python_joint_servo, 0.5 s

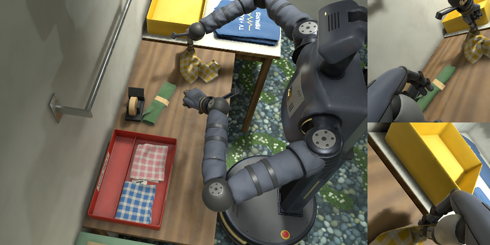R joints 68 65 -92 91 44 -84 110, 504 -503 836, -8 -3 -100, 26 -97 0, 0, tips 15 39 126, 24 50 126, 8 51 127, -10 43 56, -22 42 51. L joints 75 30 -90 121 38 -55 59, 450 -59 961, 9 -20 -98, -69 69 -21, 51, tips 15 -14 124, 24 -80 126, 6 -80 125, -10 -40 66, -21 -39 59. Torso joints 708. Base. Camera 445 766 2099, 3 -54 -84, -99 -11 3
right.servo_j([1.182, 1.138, -1.600, 1.582, 0.776, -1.462, 1.918])
right.gripper.move(0.000)
right.move_thumb(0.015, 0.039, 0.126)
right.move_index(0.024, 0.050, 0.126)
right.move_middle(0.008, 0.051, 0.127)
right.move_ring(-0.010, 0.043, 0.056)
right.move_little(-0.022, 0.042, 0.051)
left.servo_j([1.308, 0.527, -1.568, 2.109, 0.665, -0.965, 1.024])
left.gripper.move(0.051)
left.move_thumb(0.015, -0.014, 0.124)
left.move_index(0.024, -0.080, 0.126)
left.move_middle(0.006, -0.080, 0.125)
left.move_ring(-0.010, -0.040, 0.066)
left.move_little(-0.021, -0.039, 0.059)
torso.move(0.708)
base.move(0.000, 0.000, 0.000)

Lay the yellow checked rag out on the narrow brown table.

right.servo_j([1.243, 1.261, -1.550, 1.819, 0.747, -1.497, 1.833])
right.move_thumb(0.016, 0.057, 0.120)
right.move_index(0.022, 0.044, 0.124)
right.move_middle(0.006, 0.043, 0.123)
right.move_ring(-0.010, 0.044, 0.056)
right.move_little(-0.021, 0.042, 0.051)
left.move_thumb(0.015, -0.015, 0.124)
